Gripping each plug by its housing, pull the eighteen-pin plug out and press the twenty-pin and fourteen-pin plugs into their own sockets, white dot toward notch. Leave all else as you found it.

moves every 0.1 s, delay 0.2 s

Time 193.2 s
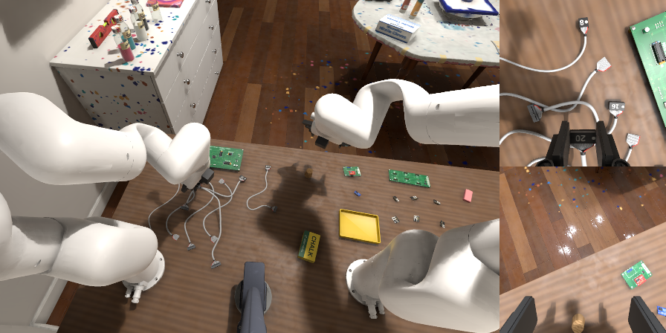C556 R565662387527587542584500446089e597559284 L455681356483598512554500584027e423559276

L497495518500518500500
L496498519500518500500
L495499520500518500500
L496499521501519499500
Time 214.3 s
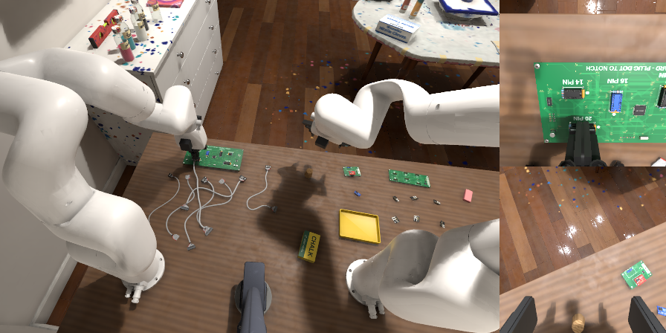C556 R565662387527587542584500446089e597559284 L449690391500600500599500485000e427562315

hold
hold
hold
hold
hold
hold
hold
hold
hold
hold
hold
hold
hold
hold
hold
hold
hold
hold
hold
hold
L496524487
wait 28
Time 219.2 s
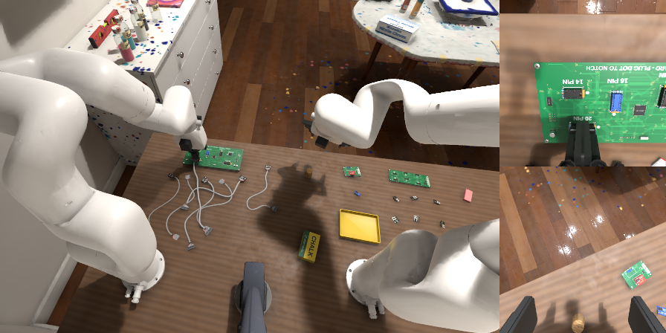C556 R565662387527587542584500446089e597559284 L449690391500600500599500485000e427562315

hold
hold
hold
hold
hold
hold
hold
hold
hold
hold
hold
hold
hold
hold
hold
hold
hold
hold
hold
hold
hold
L496525486
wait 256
L496525486
hold
hold
hold
hold
hold
hold
hold
hold
hold
hold
hold
hold
hold
hold
hold
hold
hold
hold
hold
hold
hold
hold
hold
hold
hold
hold
hold
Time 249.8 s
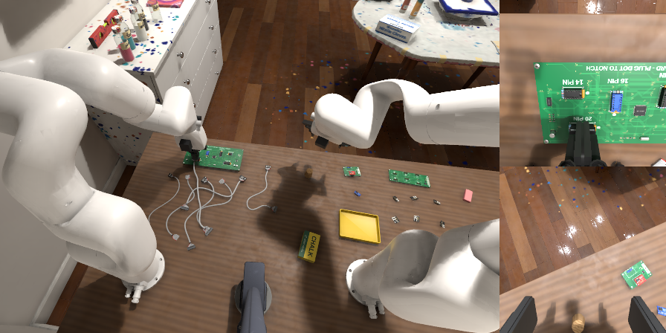C556 R565662387527587542584500446089e597559284 L449690391500600500599500485000e427562315

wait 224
L498512493498500500500
L500502498500500500500
L500499499
L500498500500500500535
L500498501500500500500
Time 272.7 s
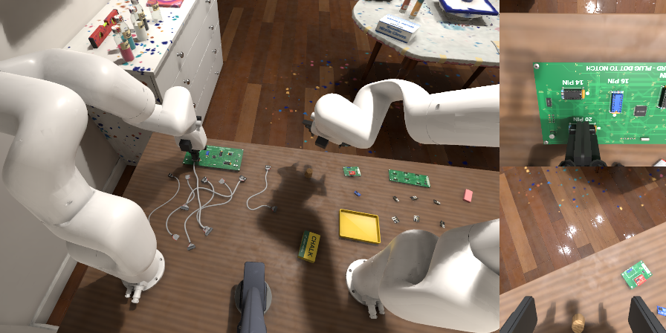C556 R565662387527587542584500446089e597559284 L449690391500600500599500485000e427562315

hold
hold
hold
hold
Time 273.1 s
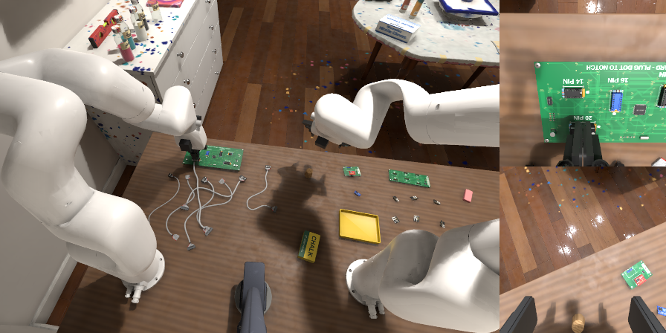C556 R565662387527587542584500446089e597559284 L449690391500600500599500486001e427562314

hold
hold
hold
L500501500
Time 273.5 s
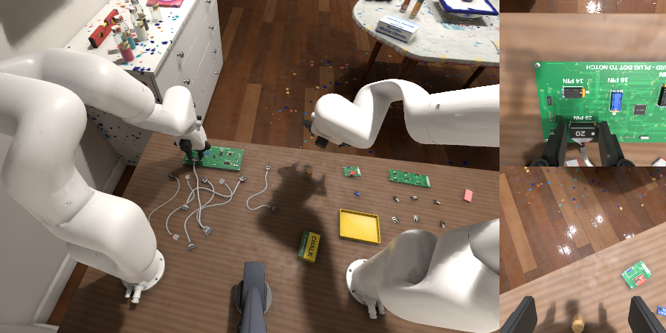C556 R565662387527587542584500446089e597559284 L449690391500600500599500485034e427562314

L500503500
L500505500
L500505500
hold
hold
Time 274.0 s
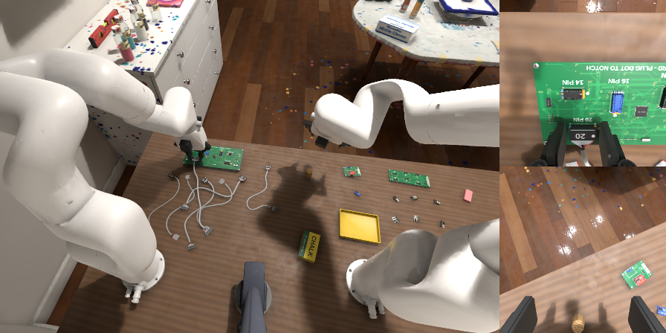C556 R565662387527587542584500446089e597559284 L449691391500600500599500485035e427562315

L500500500500500500465
hold
hold
hold
hold
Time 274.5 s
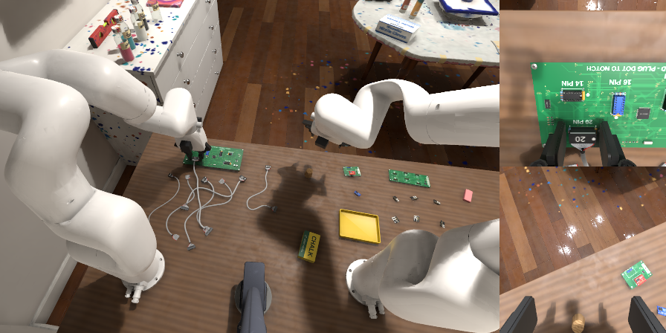C556 R565662387527587542584500446089e597559284 L449692391500600500599500485035e427562316

hold
hold
hold
hold
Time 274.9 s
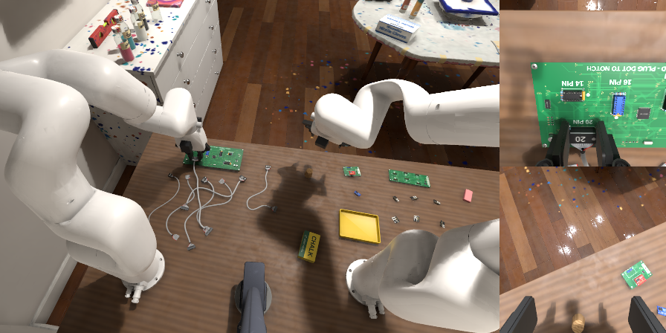C556 R565662387527587542584500446089e597559284 L449692391500600500599500485027e427562316

hold
hold
L500499500
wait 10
L500498500
hold
hold
hold
L500499500500500500510
L500499500500500500508
hold
hold
hold
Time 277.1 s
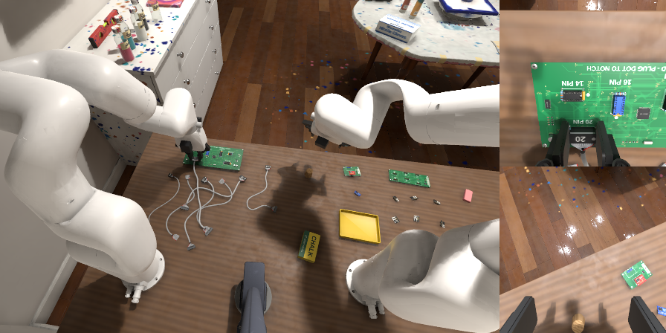C556 R565662387527587542584500446089e597559284 L449692391500600500599500485027e427562316

hold
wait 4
L500501500
hold
hold
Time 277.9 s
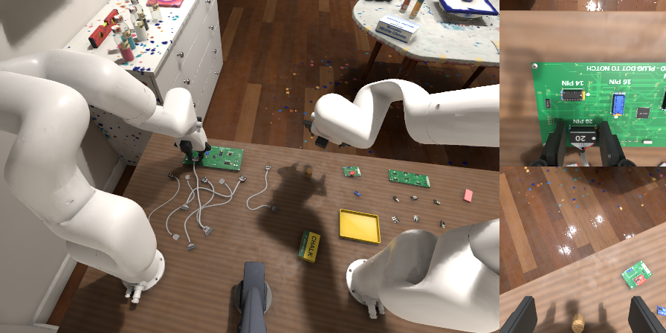C556 R565662387527587542584500446089e597559284 L449691391500600500599500485035e427562316

hold
L507487499501500500500
L515475498502501500497
L527472497504501499500
L534480494504501500500
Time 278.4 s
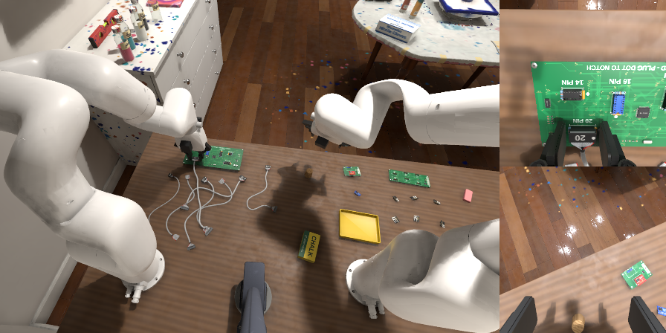C556 R565662387527587542584500446089e597559284 L449691391500600500599500486035e427562314

L545487493504501500500
L552493494505501499500
L554499492505501499500
L555499492506501499500
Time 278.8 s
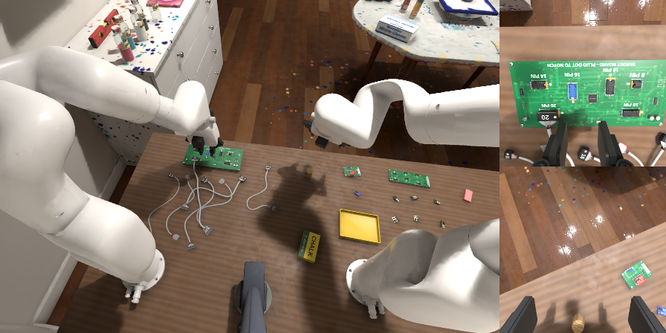C556 R565662387527587542584500446089e597559284 L464680389501600507599500484032e427560307

L556499492506501499500
L553501491505501499500
L554502493506501498500
L555506493506501498500
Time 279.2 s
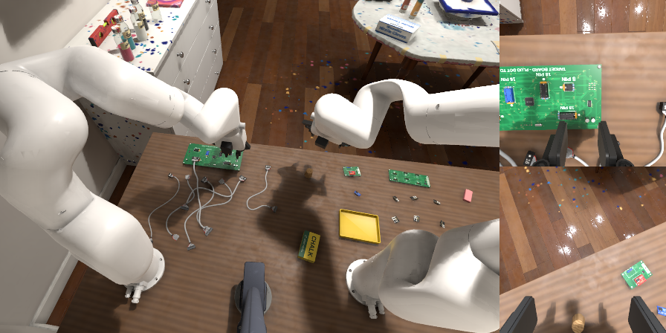C556 R565662387527587542584500446089e597559284 L487680385502599514599500483032e432561310

L551513492506501499500
L544516494506501499500e528513511
L528512495
L509505499
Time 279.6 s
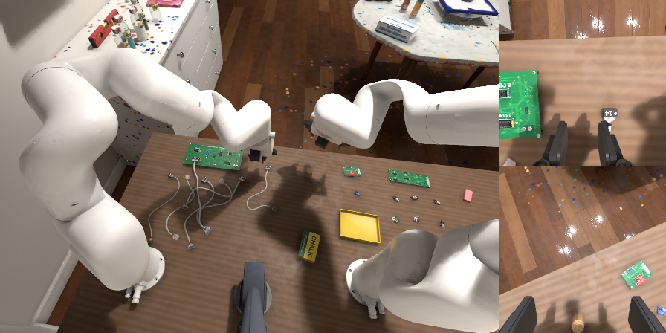C556 R565662387527587542584500446089e597559284 L510683382504597522598500482032e441565316

hold
R500500500
hold
hold
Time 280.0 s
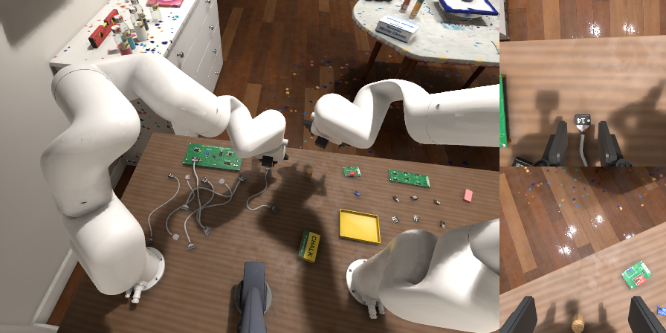C556 R565662387527587542584500446089e597559284 L517686381505597525598500481032e446567317

L498499501
L498499501
hold
hold
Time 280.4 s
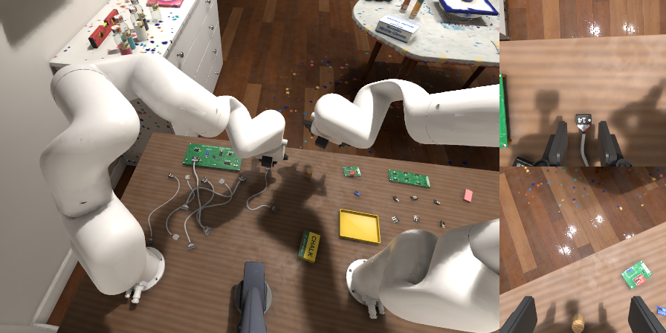C556 R565662387527587542584500446089e597559284 L517686381505597525598500481032e446567317

L501507503
L502513506500499500500
L501516505
L502511504
L501510502
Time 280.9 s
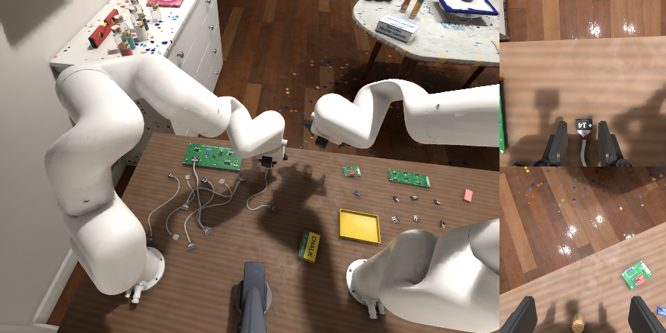C556 R565662387527587542584500446089e597559284 L517689382504597525598500482032e447568319

L500509501
L501505500
hold
hold
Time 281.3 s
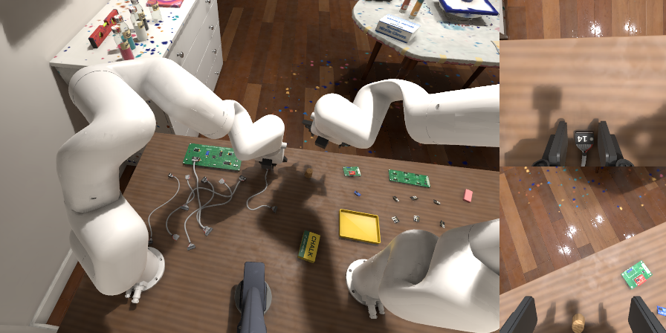C556 R565662387527587542584500446089e597559284 L517693384504597525598500482032e450570321

L499500500500500500468
hold
hold
L500500500
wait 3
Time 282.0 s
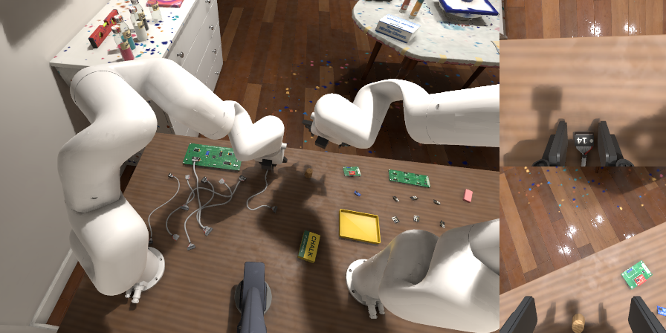C556 R565662387527587542584500446089e597559284 L517694384505597525598500482032e450571321

hold
hold
hold
hold
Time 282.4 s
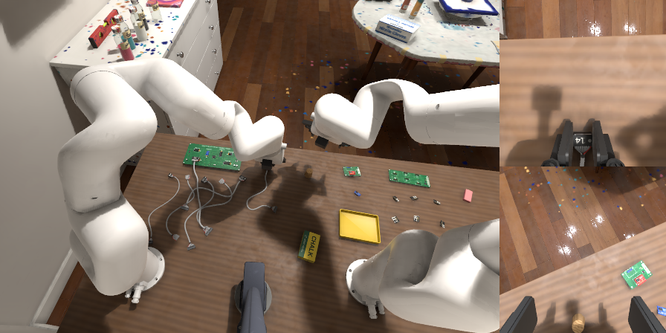C556 R565662387527587542584500446089e597559284 L517694384505597525598500482020e450571321

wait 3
L501501500
hold
L501501499
hold
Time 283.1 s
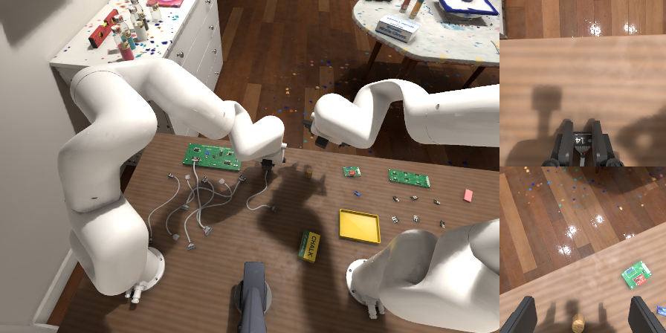C556 R565662387527587542584500446089e597559284 L517694384505597525598500482019e450571321

hold
L500488500
L500476500
L501466502
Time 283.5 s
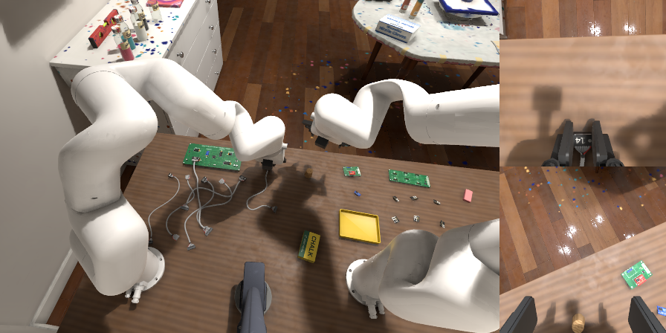C556 R565662387527587542584500446089e597559284 L518694383505597525598500482019e450571321

L499469500
L496469501
L493470502
L484474504
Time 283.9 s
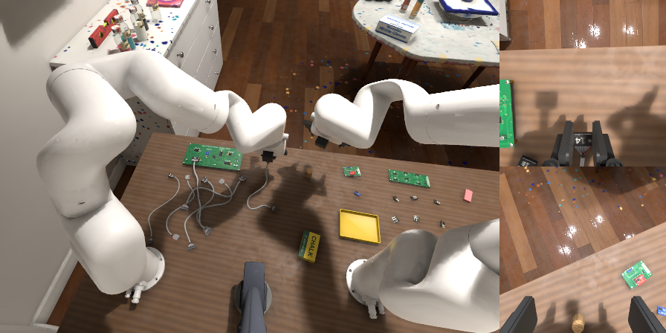C556 R565662387527587542584500446089e597559284 L517682383505597525598500482019e445566317

L477478506
L470485508500499500500
L464490509
L460495510
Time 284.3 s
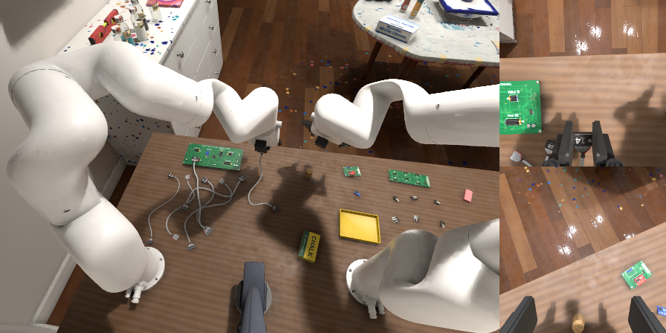C556 R565662387527587542584500446089e597559284 L511671385505597525598500482019e438562311

L458498511
L458500510500499500500
L458500510
L458500511
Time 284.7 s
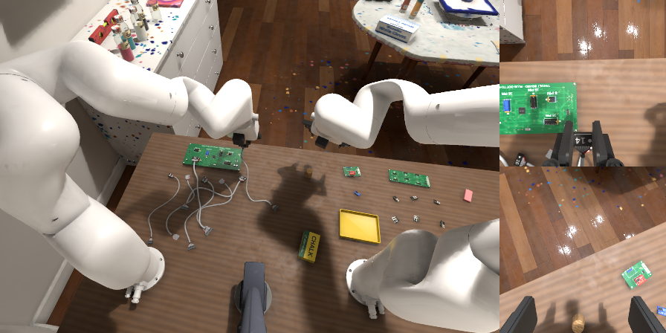C556 R565662387527587542584500446089e597559284 L493668390505597526598500483019e431560305

L457501511
L458500510500499500500
L458500510
L460503510
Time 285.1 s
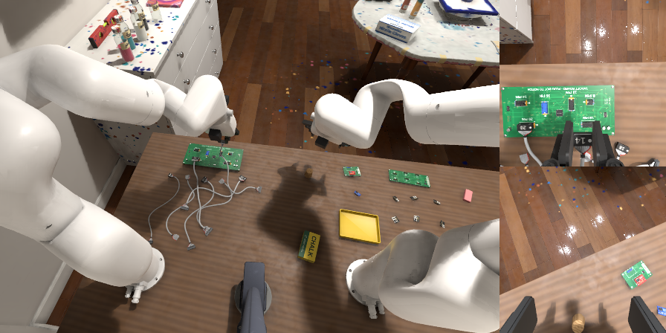C556 R565662387527587542584500446089e597559284 L475668394504597526599500483019e426559302

L461508510500499501500
L467514508
L470522507
L475531505
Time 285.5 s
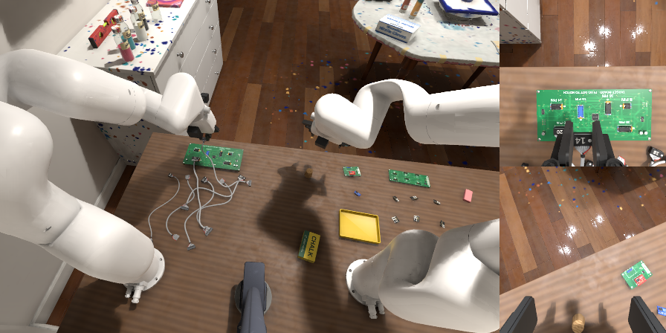C556 R565662387527587542584500446089e597559284 L458670398504596526599500485019e423558300

L480533505
L488522503
L495508501501499500500
hold
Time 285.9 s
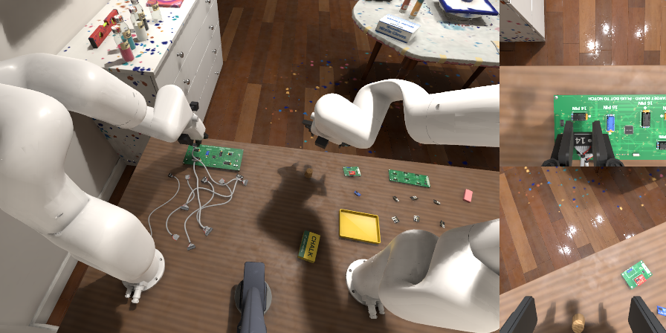C556 R565662387527587542584500446089e597559284 L448683401503597525599501485019e425560308

hold
hold
hold
hold
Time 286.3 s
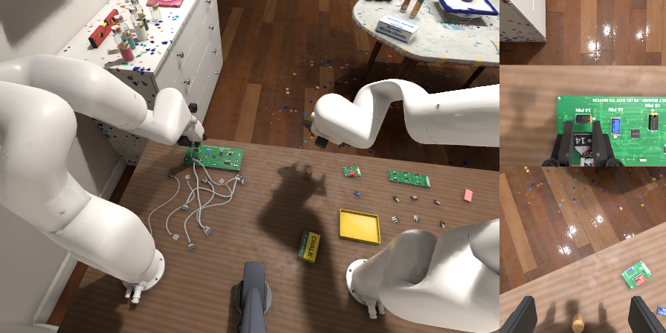C556 R565662387527587542584500446089e597559284 L448683401503596526599501486019e426560310

L501500501
hold
L501500500
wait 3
L500506503499501500500
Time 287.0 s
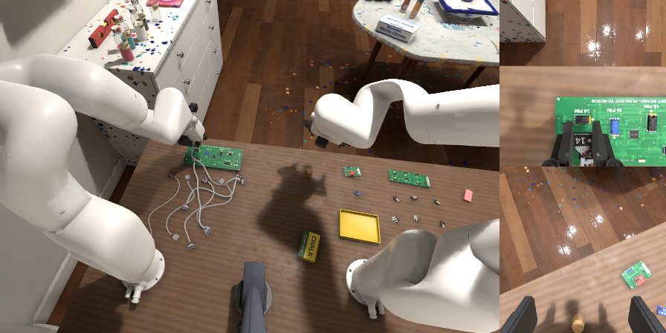C556 R565662387527587542584500446089e597559284 L448683401503596526599501486019e426560310

L500511506498501499500
L500512505
L501508504500500500500
L500507501
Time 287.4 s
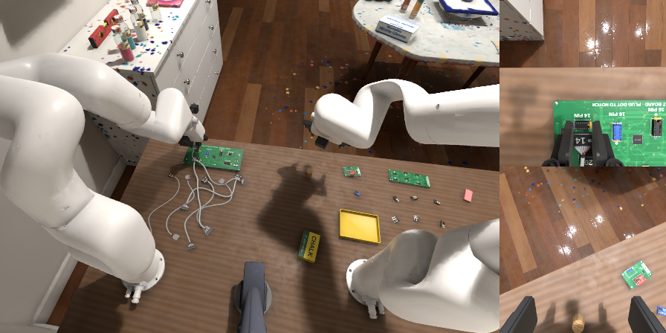C556 R565662387527587542584500446089e597559284 L448686402504597524599500485019e427561313

L500506500
hold
L500501500
hold
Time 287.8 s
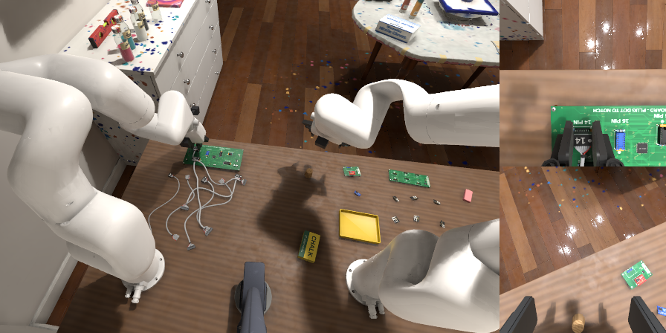C556 R565662387527587542584500446089e597559284 L448689403504597524599500485019e428562316

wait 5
L499501499
L499502499
L499503500
L500503500
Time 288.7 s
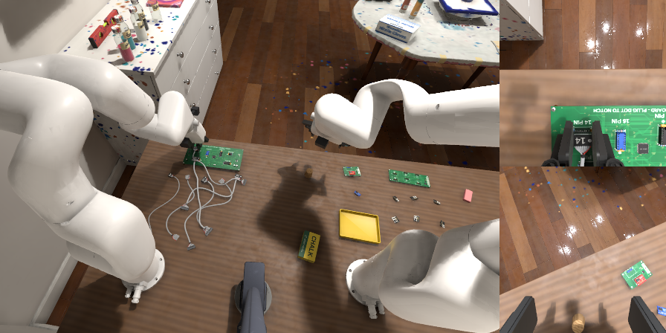C556 R565662387527587542584500446089e597559284 L448689403504597524599500484019e428562316

L500503499
L500503498
L500503498
hold
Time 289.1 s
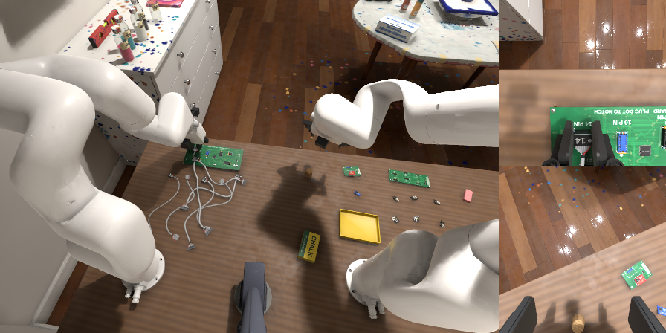C556 R565662387527587542584500446089e597559284 L448690403504597525599500485019e428563317

hold
L500501499
L500500500499500500510
L500500500499500500508
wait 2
L500499500
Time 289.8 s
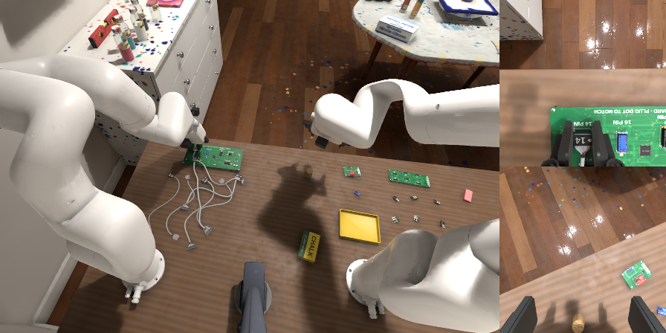C556 R565662387527587542584500446089e597559284 L448690403504597524599500484022e428563317

L500496500
L500494500
L500495500495500501500
L500498500489500502500
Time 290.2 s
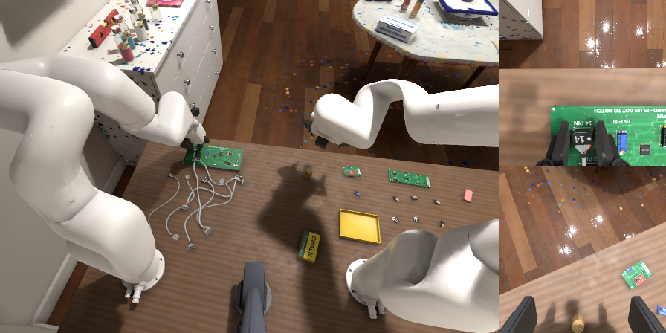C556 R565662387527587542584500446089e597559284 L448690403504597524599500484027e428562316

L501499501487500502500
L501500499486500502500
L501500499486499502500
L500499501487499502500
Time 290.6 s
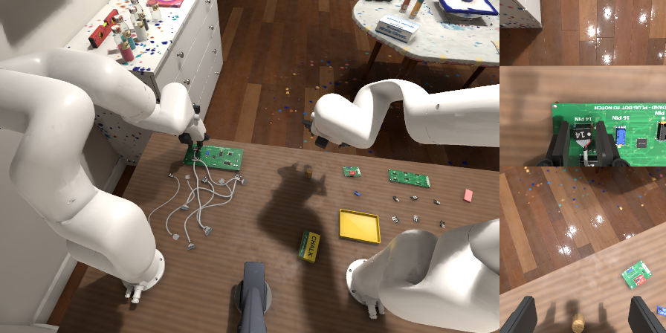C556 R565662387527587542584500446089e597559284 L448688403502599512599500485027e428563318

L499500500492500501500
hold
L500500500499500500500
hold
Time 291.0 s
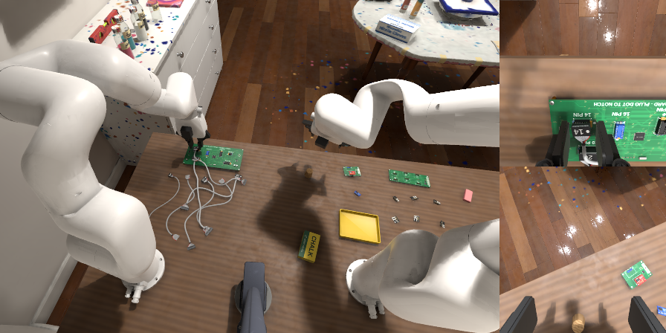C556 R565662387527587542584500446089e597559284 L448688402500600496599500485027e429565322

hold
L499500500502495497500
L498500501504491494500
L497500501505489492500
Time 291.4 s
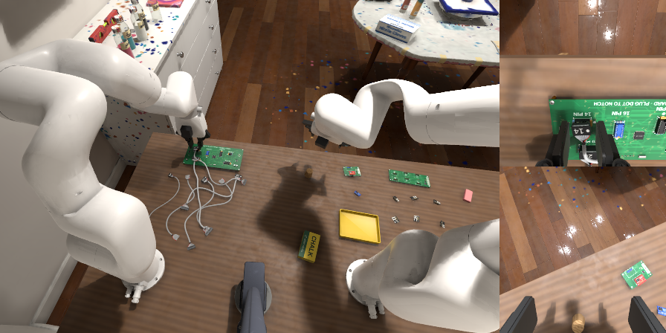C556 R565662387527587542584500446089e597559284 L448688402500600495599500485027e429565323

L499500500504490492500
L498502500503493495500
L500504500
L501505500
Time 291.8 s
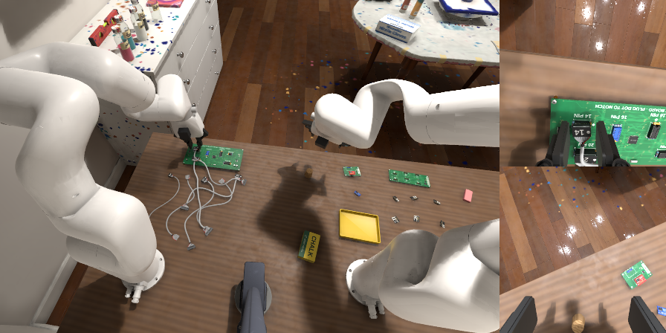C556 R565662387527587542584500446089e597559284 L448688403509600500600491497027e427564321

L500505500
hold
L500501500
L500500500500500500472
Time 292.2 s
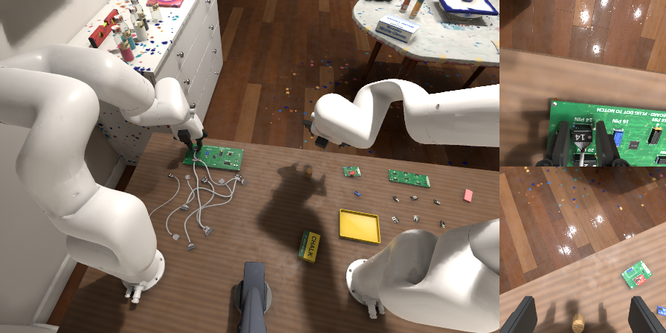C556 R565662387527587542584500446089e597559284 L447690403511599502599489501027e427564321

hold
hold
hold
hold
hold
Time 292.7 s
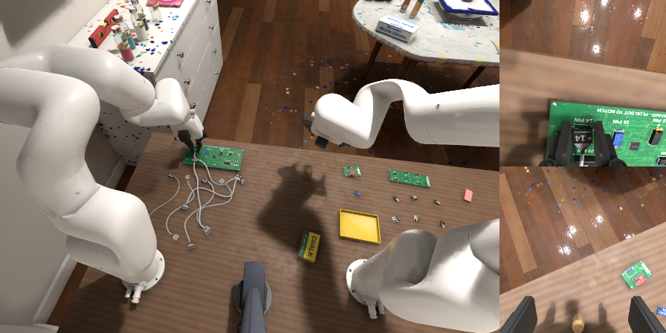C556 R565662387527587542584500446089e597559284 L447690403511599502599489501020e427564321

hold
hold
hold
hold
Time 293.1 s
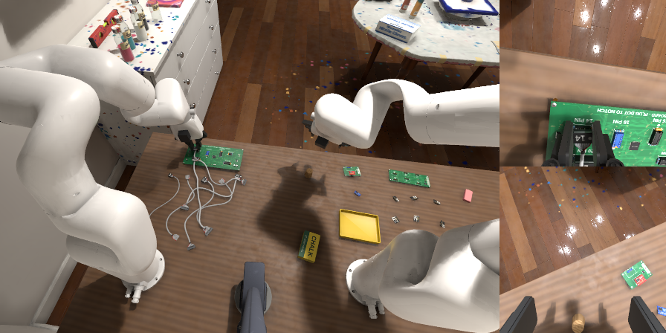C556 R565662387527587542584500446089e597559284 L447690403511599502599489501019e427564321

L500498500
L500497500501501501500
L500497500504505503500
L501499499508510505500
L501499499510514507500
L502500499510514507500
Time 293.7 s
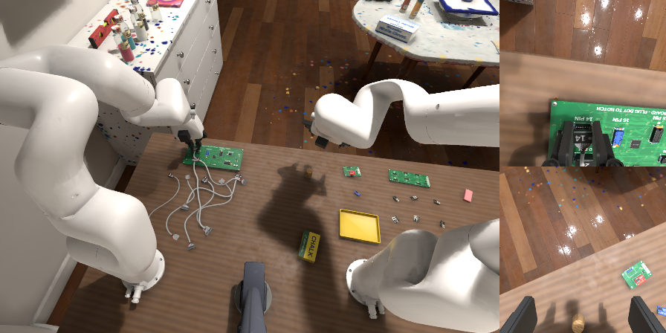C556 R565662387527587542584500446089e597559284 L447689403509599506600491496019e427564320

L501501499510513507500
L501500499511514507500
L501499499511514507500
L501500499510513506500
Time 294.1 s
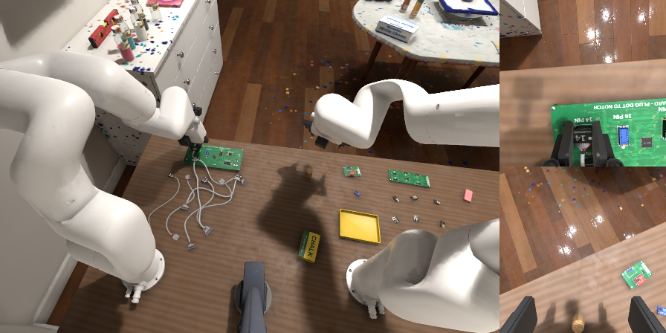C556 R565662387527587542584500446089e597559284 L448689402502598518598502478019e428563317

L501500499506508503500
hold
hold
L500501500499499500500
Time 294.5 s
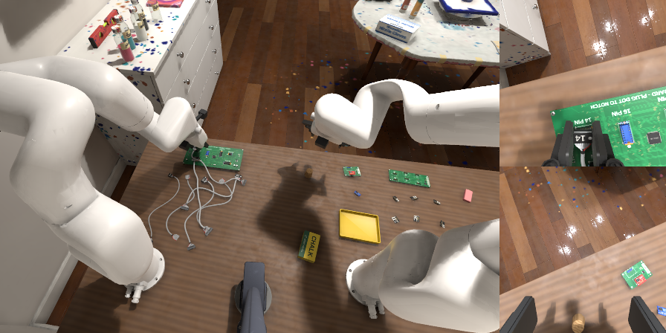C556 R565662387527587542584500446089e597559284 L448689402498595531592514462019e429562315

L499501501496495499500
L499501501492491497500
L499500500490489496500
L500501500490489496500
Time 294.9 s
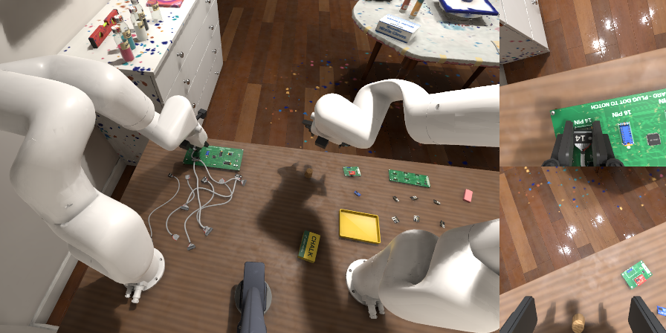C556 R565662387527587542584500446089e597559284 L448689402498596527593511466019e429562316

L500501501490489497500
L500501500490489497500
L500499501494493498500
L500500500
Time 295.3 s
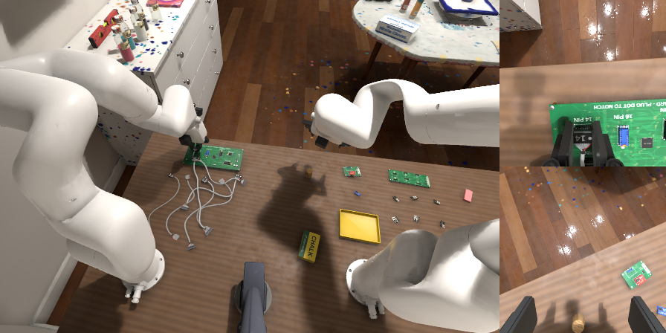C556 R565662387527587542584500446089e597559284 L448690402500599512598502481019e429563318

hold
L500500500500500500500
hold
hold
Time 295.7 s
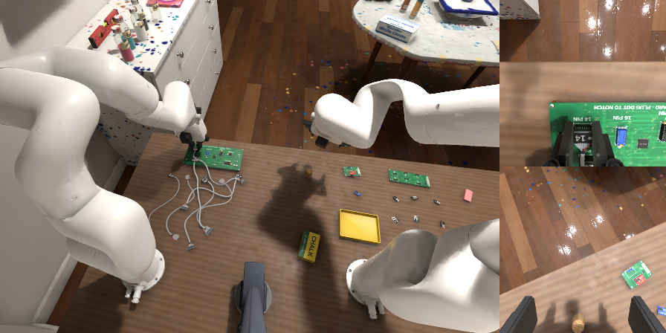C556 R565662387527587542584500446089e597559284 L448690402501600509599500485019e429563319

hold
L500500499501500500500
hold
hold
hold
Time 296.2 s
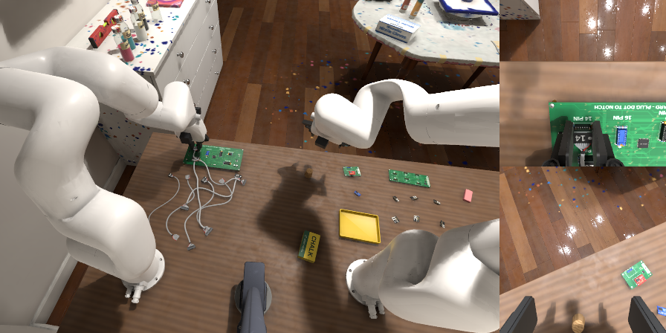C556 R565662387527587542584500446089e597559284 L448690402501600509599500485019e429563319

hold
L500500500
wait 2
L500501500
L500502500
L500502500
L500502500
L500503500
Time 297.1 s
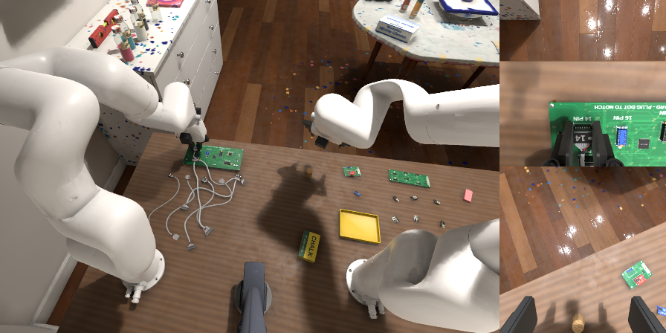C556 R565662387527587542584500446089e597559284 L448690402501600509599500485019e429563319

L500503499
L500503499
hold
hold
L500501499
